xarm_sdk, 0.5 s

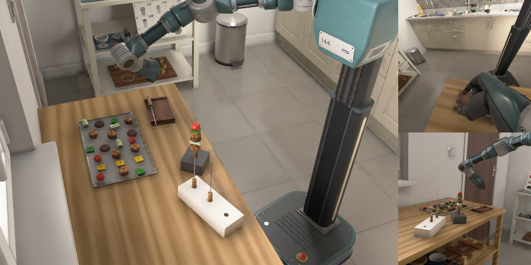R 456 -558 927, -14 -60 -79, -92 37 -12, 14, tips 15 26 125, 15 68 125, 6 43 74, -10 41 66, -21 39 60. Base. Camera 1153 732 1820, -46 -62 -63, -81 58 2
arm.set_servo_cartesian([455.9, -558.1, 927.4, -171.4, -37.0, -117.0])
arm.set_gripper_position(127)
arm.move_thumb(15.2, 26.1, 124.7)
arm.move_index(15.0, 67.6, 125.4)
arm.move_middle(5.9, 43.2, 73.7)
arm.move_ring(-9.6, 40.7, 65.6)
arm.move_little(-21.2, 38.8, 59.7)
base.move(0.0, 0.0, 0.0)

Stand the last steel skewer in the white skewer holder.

arm.set_servo_cartesian([456.1, -558.1, 873.9, -171.5, -37.0, -117.0])
arm.set_gripper_position(126)
arm.move_thumb(15.3, 26.1, 124.8)
arm.move_index(15.0, 66.7, 124.9)
arm.move_middle(5.7, 43.4, 74.0)
arm.move_ring(-9.6, 40.6, 64.7)
arm.move_little(-21.0, 39.5, 59.4)
